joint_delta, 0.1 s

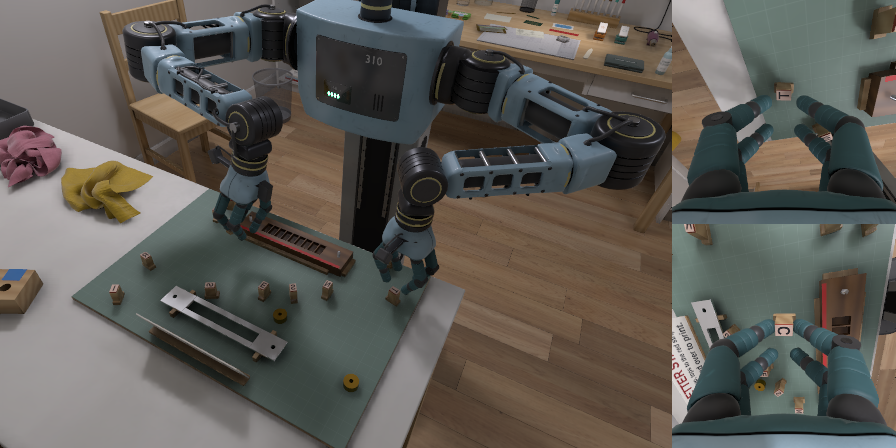R joints 96 26 -96 106 86 -94 -92, 440 -75 100, 11 -16 -98, -98 14 -13, 15, tips 19 -15 131, 19 16 131, -19 15 131, -19 -15 131. L joints 92 68 -98 128 -94 85 -42, 376 230 62, 0 0 -100, -21 -98 0, 24, tips 19 20 131, 19 -20 131, -19 -20 131, -19 20 131. Torso joints 627. Base. Camera 915 352 659, -67 -32 -66, -46 89 4

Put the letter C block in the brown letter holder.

R502446496606493470592485t500501500i500496499 L501500499500500499500499t500500500i500500500m500500500r500500500 B500500500
